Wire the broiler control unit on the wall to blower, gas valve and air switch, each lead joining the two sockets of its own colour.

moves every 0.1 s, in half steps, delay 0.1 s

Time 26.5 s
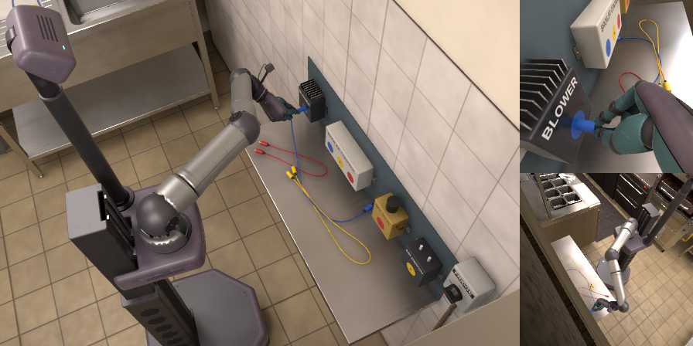C557 R502857546563571531535509407000t517539625i524554627m507544564r490542557l479540552e465788475

R511496505t499517494m500501499r500501499
R499498498t499511496i494487495m500500502r500500501l500500501
R498498497t498498498i493499498m500500506r500501504l500499503
R495498496t498490499i493510499m499501508r500499505l501499507
R487494492t500489499i497512498m499501507
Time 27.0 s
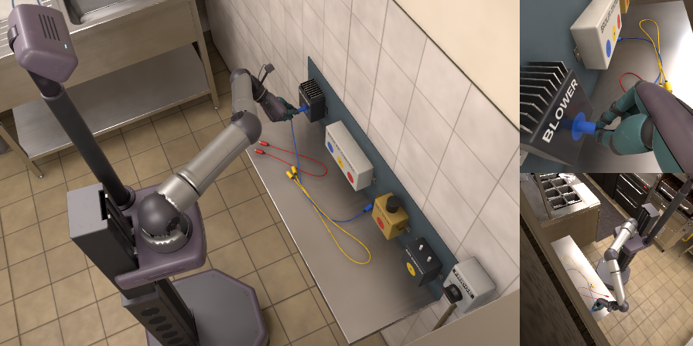C557 R502857547564570532536510407000t515537625i518555626m507544567r490542559l478540554e466787474

R478484489t500491500i497512499m500500505r500497504
R468472481499498498500t500496500i498505500m500499503r500499505l500500502
R459466472499496498500t500499500i499501500r500499503
R462462451499494498500
R472462427499492498500i500499500r500500501
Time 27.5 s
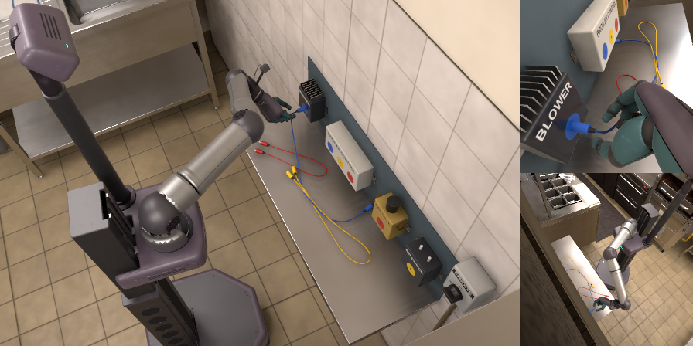C557 R497853544563570533538509408014t515527624i515567625m506544574r490540566l479539559e468782472

R496470399497492499500
R518480378497492499500e567456407
R536488369497492499500
R545494365499492498500
R551496366499490498500
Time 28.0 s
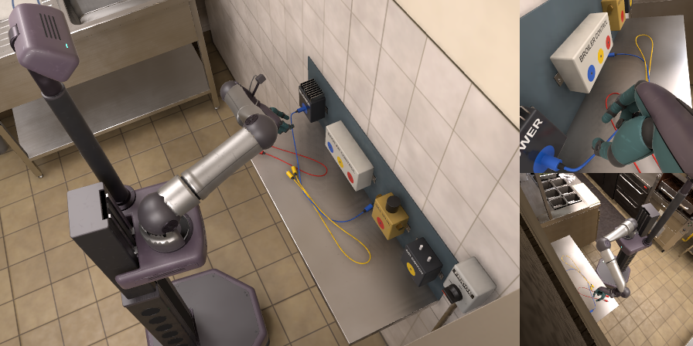C557 R498849523562570536543508410013t515527624i515566625m506544574r490540566l479539560e481772453

R551498366497492499500
R551498366496492498500
R550498364496492498500e529460383
R550498364496492498500e523462378
R550498364499492498500
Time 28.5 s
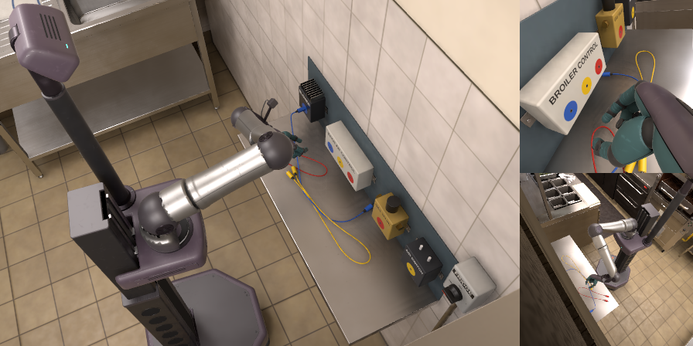C557 R509848497560570539549506413013t515527624i515566625m506544574r490540566l479539560e488763430

R551498366499492498500
R551498366499490498500
R552500367497490499500e489460379
R556506369497490499500e484468382
R565520380497492499500e487486393
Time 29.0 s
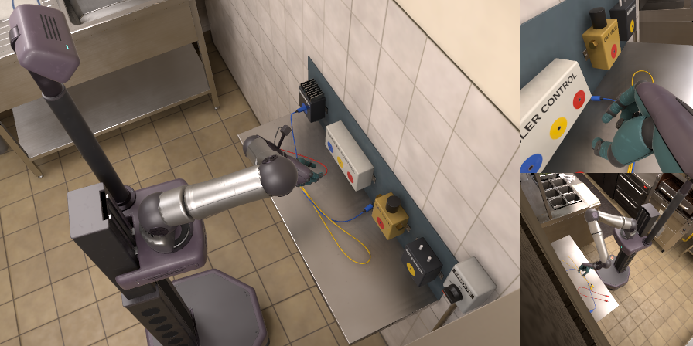C557 R519848473559569542554504416013t515527624i515566625m506544574r490540566l479539560e488756410

R577536393499492498500
R587558418498492497500
R592576444498490497500
R591584467496490498500
R587586482497492499500
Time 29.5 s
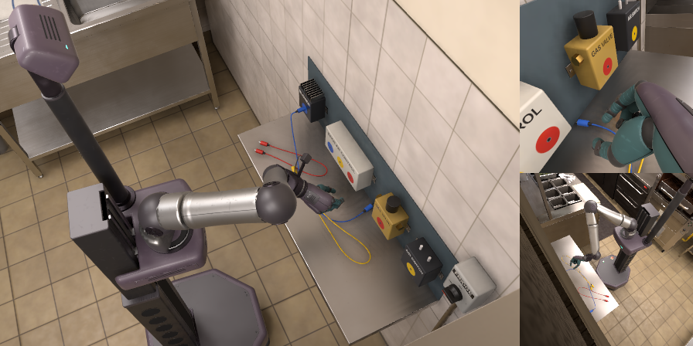C557 R537859453557569544560502420013t515527624i515566625m506544574r490540566l479539560e489760393

R574576491497492499500
R563566496499492498500
R548550496499492498500
R535538498499494498500
R520522498499496498500
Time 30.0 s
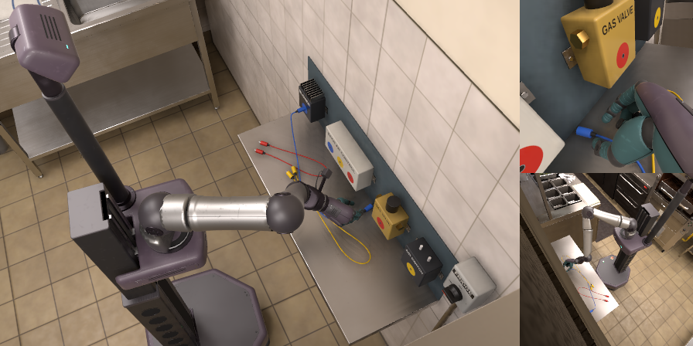C557 R551873451554570547565501424013t515527624i515566625m506544574r490540566l479539560e492770394

hold
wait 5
R498500501
hold
hold
hold
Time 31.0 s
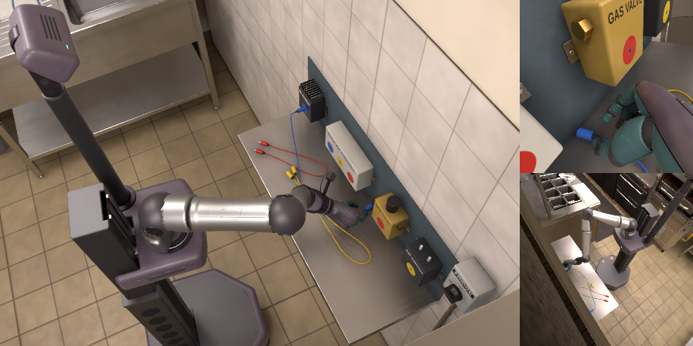C557 R553875451554570547566500424013t515527624i515566625m506544574r490540566l479539560e492772394

R507504507
R519512514500502500500
R525520519498504501500
R528524520498506501500e510534525
R524526517498506501500
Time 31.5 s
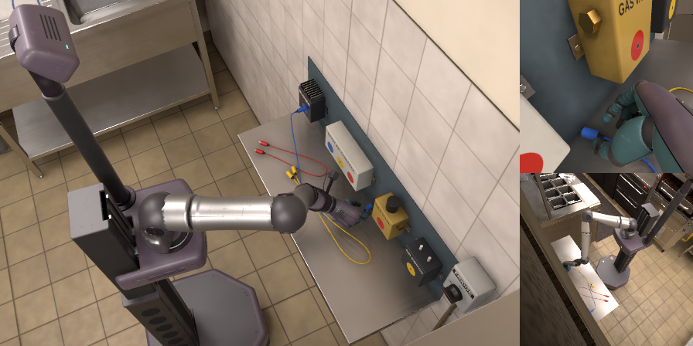C557 R557878454555570546564500423013t515527624i515566625m506544574r490540566l479539560e494775397

R519530514498506501500
R513528508
R506524505
hold
R500506500
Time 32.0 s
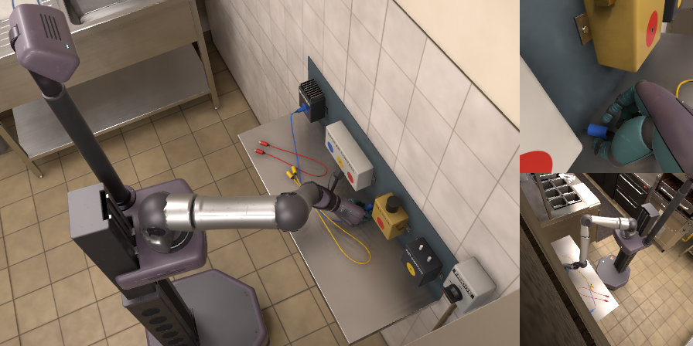C557 R559883456555571544562500422013t515527624i515566625m506544574r490540566l479539560e495781401

hold
Rt500501500
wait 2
Rt500504500i501495500
hold
Rt500504500
Rt499504500i500495500
